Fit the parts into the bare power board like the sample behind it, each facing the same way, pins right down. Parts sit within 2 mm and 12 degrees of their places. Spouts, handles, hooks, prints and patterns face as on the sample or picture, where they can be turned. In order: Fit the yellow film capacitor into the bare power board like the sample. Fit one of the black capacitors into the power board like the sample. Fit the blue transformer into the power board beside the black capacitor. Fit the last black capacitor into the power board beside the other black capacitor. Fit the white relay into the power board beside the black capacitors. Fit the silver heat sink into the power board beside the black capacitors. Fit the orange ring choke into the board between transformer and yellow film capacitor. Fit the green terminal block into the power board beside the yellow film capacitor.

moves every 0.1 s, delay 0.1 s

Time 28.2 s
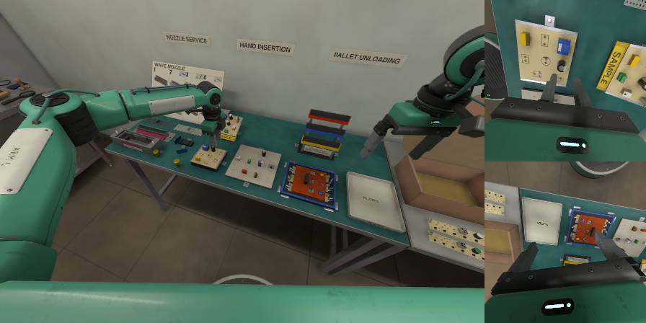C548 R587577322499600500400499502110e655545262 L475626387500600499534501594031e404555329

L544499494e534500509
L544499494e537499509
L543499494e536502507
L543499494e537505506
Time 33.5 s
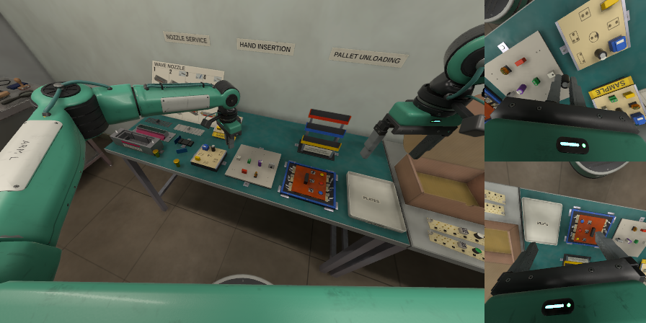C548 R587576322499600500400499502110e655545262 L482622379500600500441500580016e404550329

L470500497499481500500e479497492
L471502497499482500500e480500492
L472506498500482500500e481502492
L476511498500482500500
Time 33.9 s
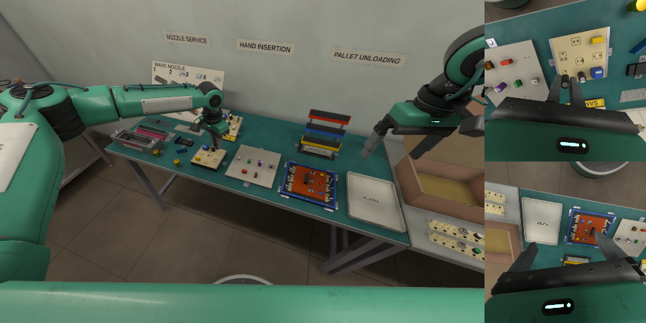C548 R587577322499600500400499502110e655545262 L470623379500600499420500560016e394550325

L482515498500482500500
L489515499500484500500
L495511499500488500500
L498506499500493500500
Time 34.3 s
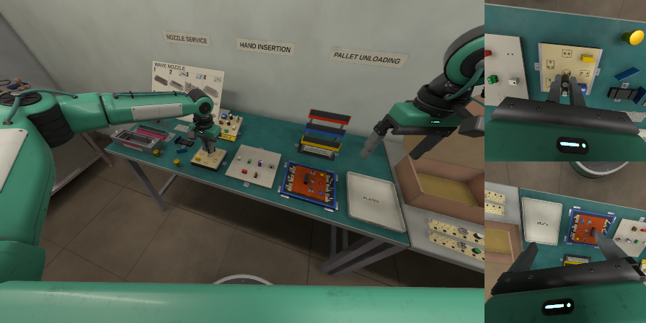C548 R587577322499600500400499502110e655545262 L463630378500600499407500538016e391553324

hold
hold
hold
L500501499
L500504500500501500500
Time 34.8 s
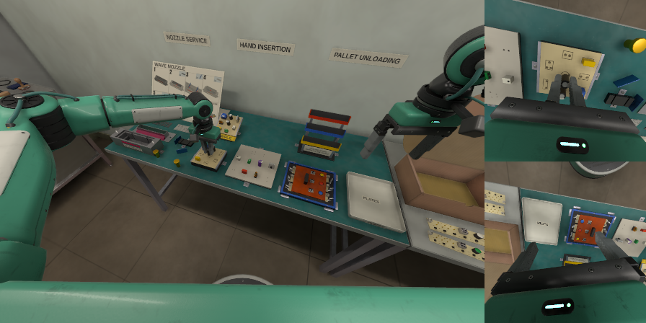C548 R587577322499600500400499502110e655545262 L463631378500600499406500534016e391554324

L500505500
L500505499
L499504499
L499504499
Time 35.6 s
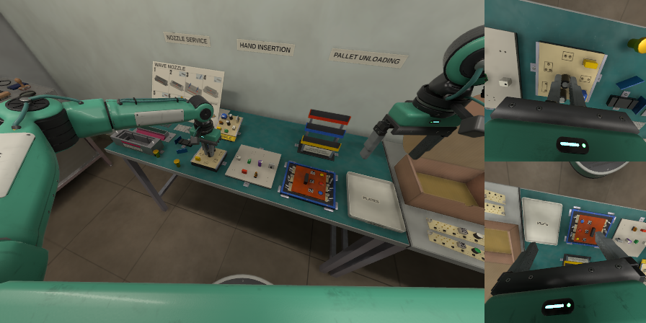C548 R587577322499600500400499502110e655545263 L463634379499600499406500535016e392555324

hold
L499507499
L499508499
L499509499
L500508499
L500505499
L500502499e501498500
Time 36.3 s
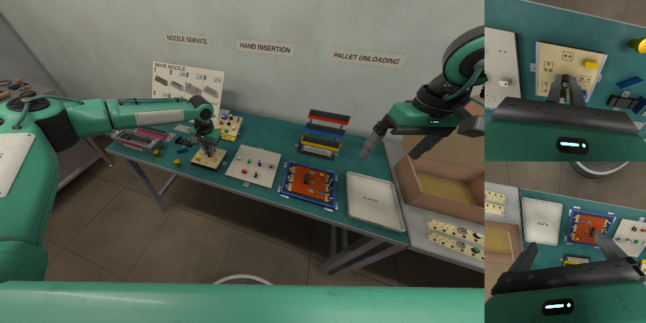C548 R587577322499600500400499502110e655545263 L463634379499600499406500535016e392555325

L500501499
hold
hold
hold
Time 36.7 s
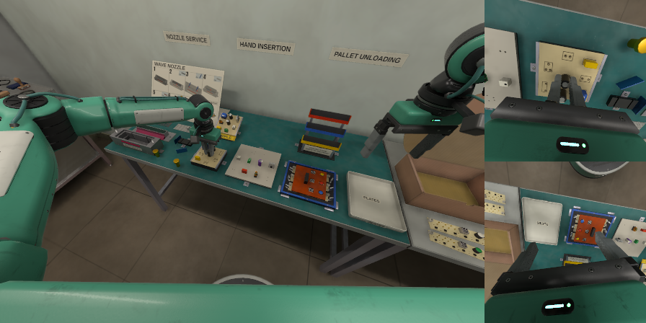C548 R587576322499600500400499502110e655545262 L463633379499600499406500535016e392554324

L500501499500500500511
hold
hold
hold
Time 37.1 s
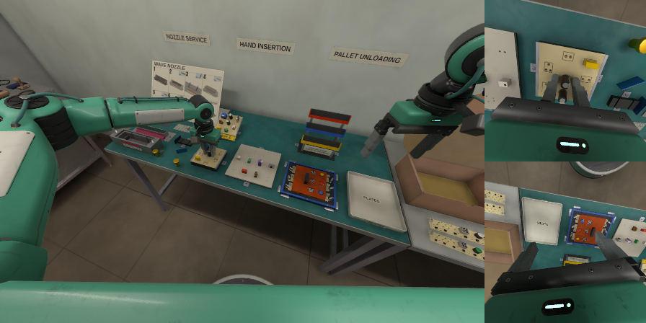C548 R587576322499600500400499502110e655545262 L463633378499600499406500535027e392554324

L499498499
L499494499
L499489499
L500480499
L505473499
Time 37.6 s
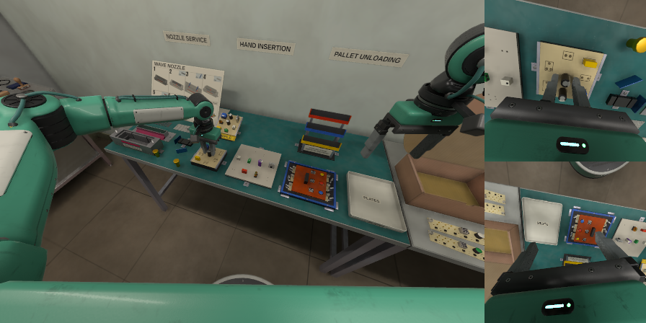C548 R587576322499600500400499502110e655545262 L463630378499600499406500535027e391552324

L521474497e513488505
L539481496e527490511
L549491496500500500500e538495515
L550500496501500500505
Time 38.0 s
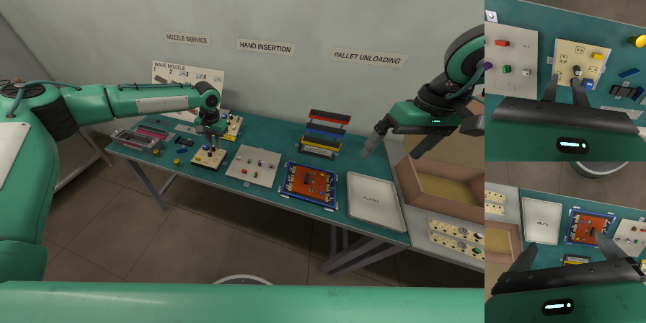C548 R587577322499600500400499502110e655545262 L475621378499600499406500535027e402548328

L543510495
L533517496500500499500
L519520498
L509520498
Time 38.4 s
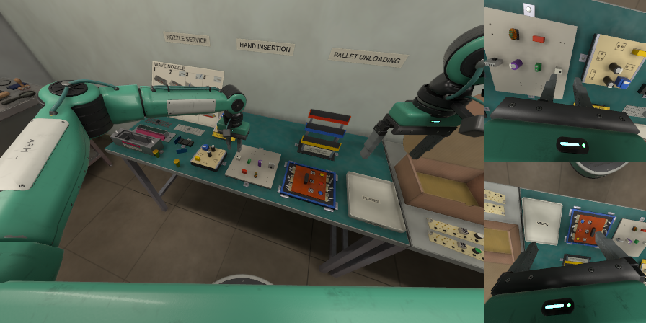C548 R587577322499600500400499502110e655545262 L493626376499600499406500535032e414552332

L503516499
L500509499
L499504499
hold
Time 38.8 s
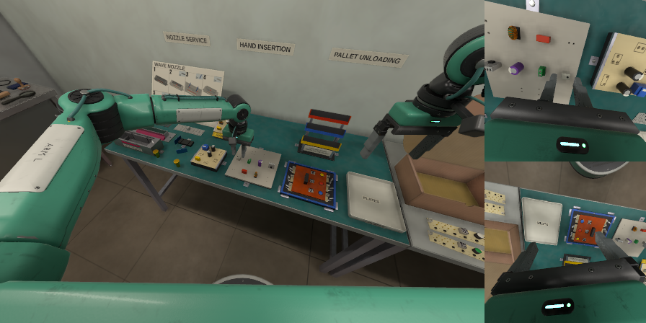C548 R587577322499600500400499502110e655545262 L494633376500600499406500535032e415556332

hold
hold
L499503499e504499501
L499507499e504501501
L499508499e503506501
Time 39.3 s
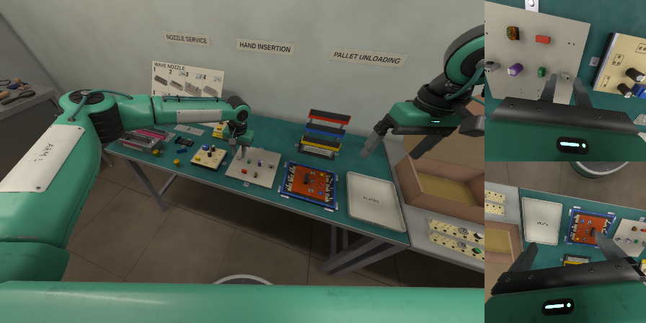C548 R587576322499600500400499502110e655545262 L494634376500600499406500535032e416555332

L499508499500499500500
L499506499
L499504499
hold
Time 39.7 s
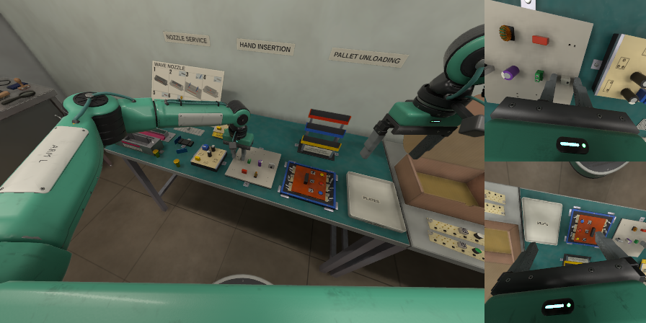C548 R587577322499600500400499502110e655545262 L494637376500600499406500534032e416557332

hold
L499499500500500500480
hold
L500499499
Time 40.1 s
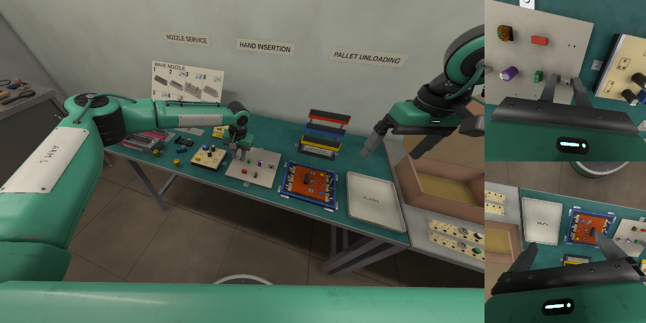C548 R587577322499600500400499502110e655545262 L494638376499600499406500534019e416557332

hold
hold
L499499499500500500496
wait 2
L499495499
L499490499
L499486499501496500500
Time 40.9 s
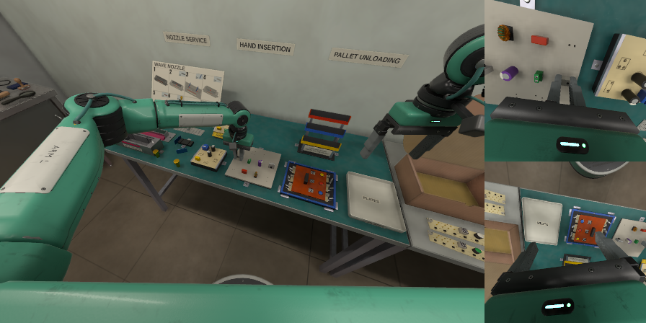C548 R587577322499600500400499502110e655545262 L494637376499600499406500534016e416557332

L499484499501491500500
L499484499500486500500
L497485499499483499500
L494486499500482499500e496492499
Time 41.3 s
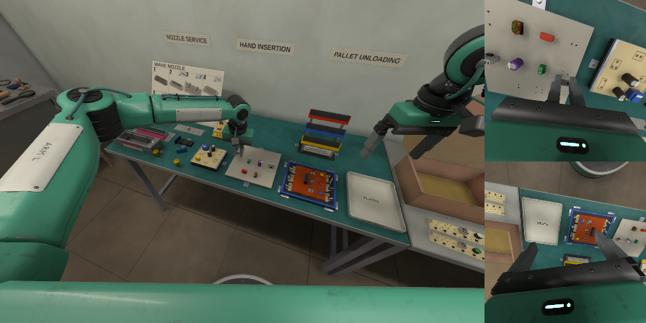C548 R587577322499600500400499502110e655545262 L494630376499600499402499518016e414553332

L492487498500482500500e494491498
L490489497500481500500e493493498
L487491497500481500500e490494497
L486493497500482500500e488495496
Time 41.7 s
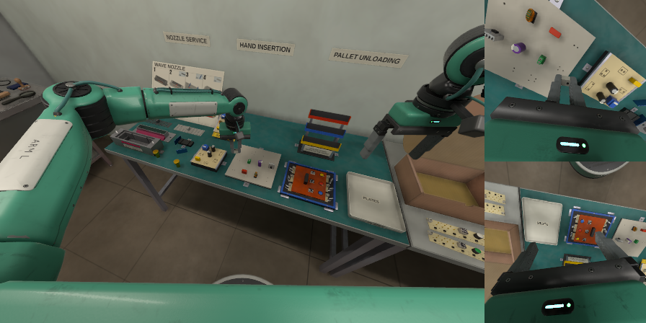C548 R587577322499600500400499502110e655545262 L489625375500600500401500486016e410549331

L486495496500482500500e490497497
L485497496500482500500e488497496
L485497497500482500500
L485498497500482500500
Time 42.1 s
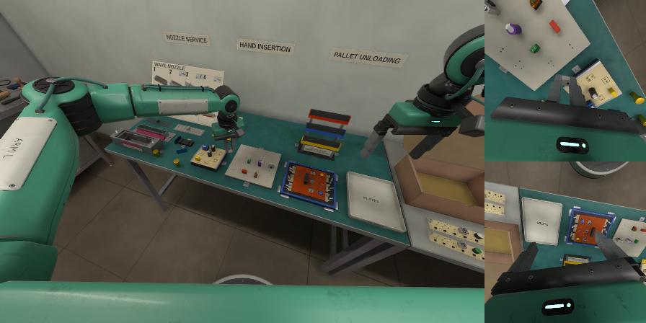C548 R587577322499600500400499502110e655545262 L484624374500600500407500462016e405548329

L484500496500482500500
L484501496500482500500
L485501497500481500500
L485502497500482500500e490500496
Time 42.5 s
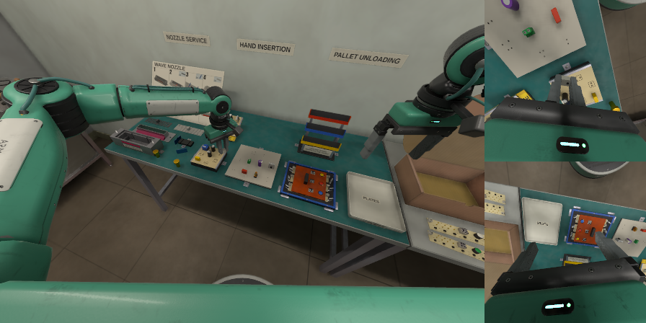C548 R587577322499600500400499502110e655545262 L478624373500600500422499438016e399548327

L486504497500482500500e491499496
L487506497500482500500e493500497
L488508497500482499500
L491510497500482499500
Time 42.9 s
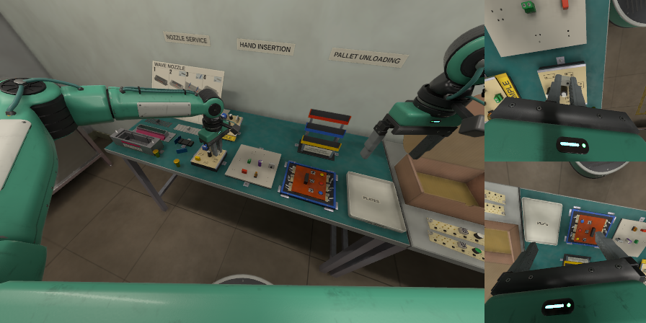C548 R587577322499600500400499502110e655545262 L471627372500600500446500416016e394547325

L494512498500483500500
L496510499500486500500
L498507499500491500500
L499504499500495500500
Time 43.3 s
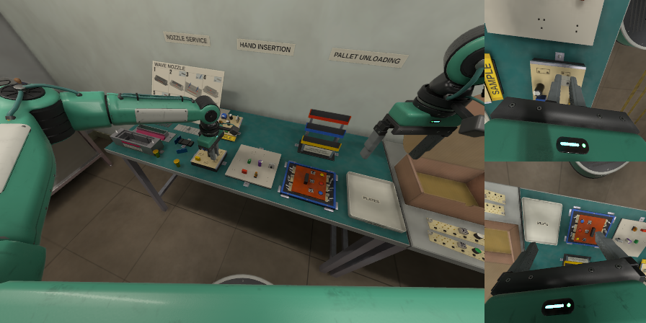C548 R587577322499600500400499502110e655545262 L469631372500600499463499407016e393550325

hold
hold
hold
L499501499
L499503499
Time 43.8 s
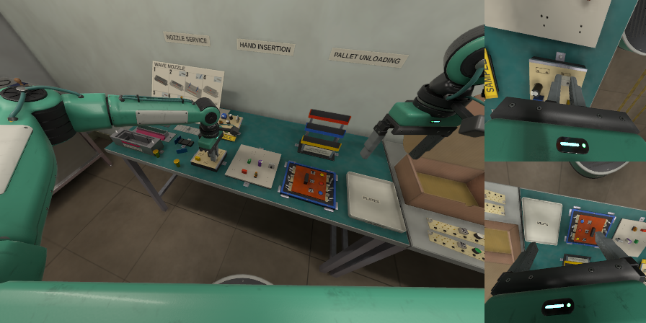C548 R587577322499600500400499502110e655545262 L470632372500600499466499406016e394550325

L500504500
L500505500
L499505499
L499504499
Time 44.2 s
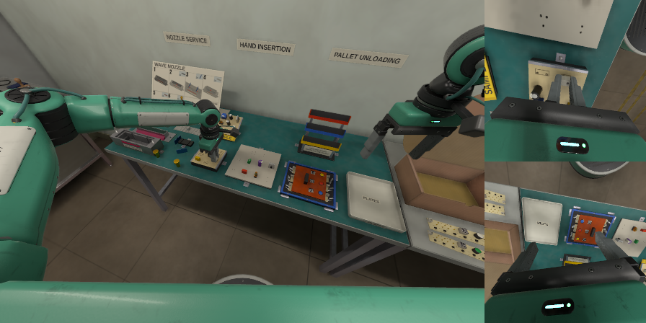C548 R587577322499600500400499502110e655545262 L470634372500600499466499406016e394552325

hold
hold
L499502499500500500510
hold
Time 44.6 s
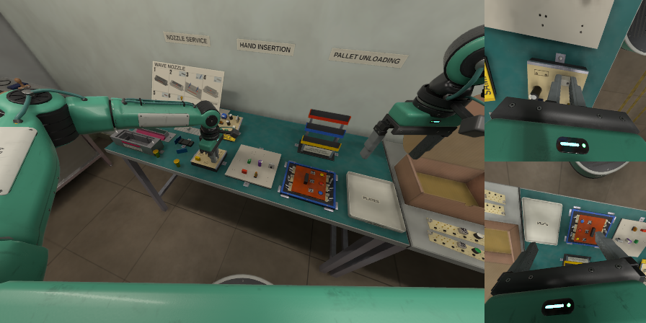C548 R587577322499600500400499502110e655545262 L470635372499600499466499406024e394552325

hold
hold
L500497499
L500494499
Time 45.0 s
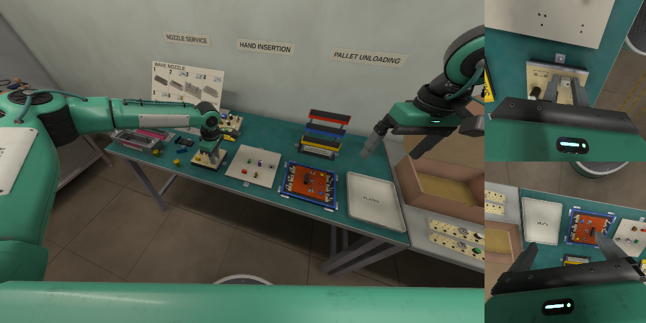C548 R587577322499600500400499502110e655545262 L470635372500600499466499406026e394552325

L500489499e501494500
L504482499e504490501
L511477498e509488503
L526482495e519491507
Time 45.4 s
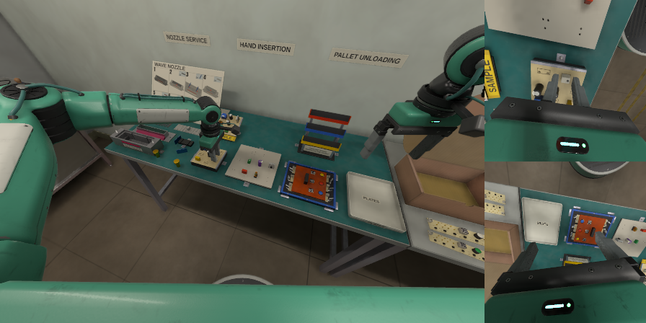C548 R587577322499600500400499502110e655545262 L472628371500600499466499406026e396548325

L541489494
L546495494
L547498493500499500497
L546500493e541503511
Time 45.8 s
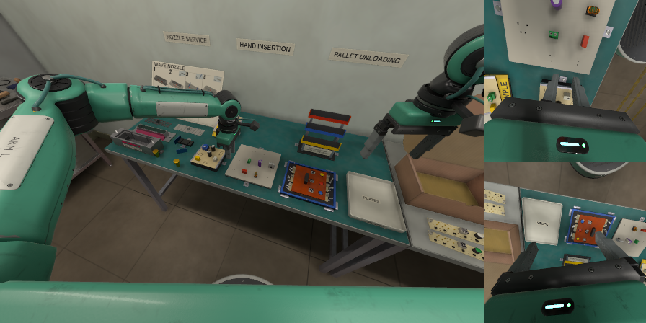C548 R587576322499600500400499502110e655545262 L492625369499600499466499406023e410547330

L546499493e542501509
L547498493e542502507
L546499494e541505505
L542501494e539505503
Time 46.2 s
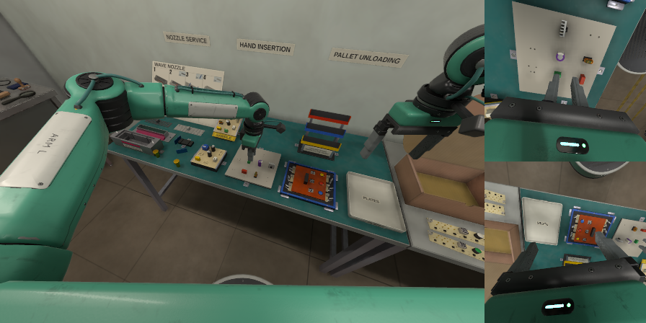C548 R587577322499600500400499502110e655545262 L515626366499600499467499406023e429548334

L537502494
L530504495
L523506496500499500500
L513507497
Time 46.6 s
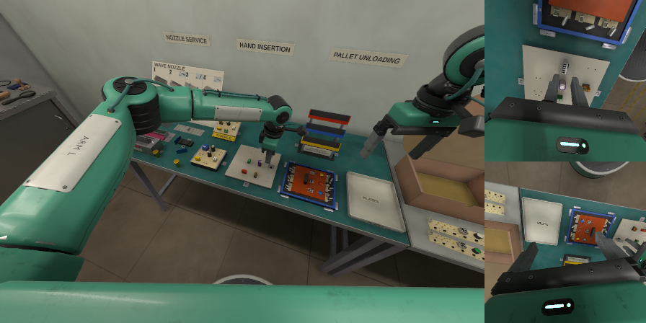C548 R587577322499600500400499502110e655545262 L527628364499600499467499406023e442551334

L505506499
L499503500501500499500
hold
L499499499
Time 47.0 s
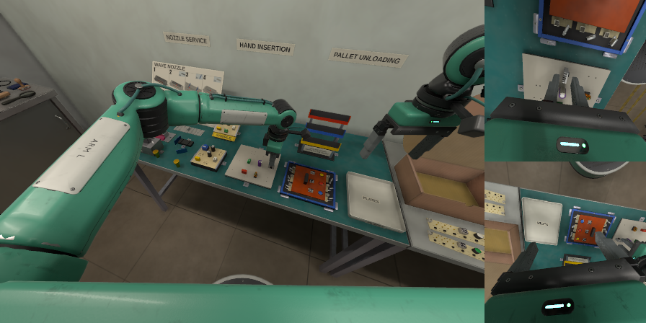C548 R587577322499600500400499502110e655545262 L528630364499600500467500405023e443552334

hold
hold
L499503499
L499507499
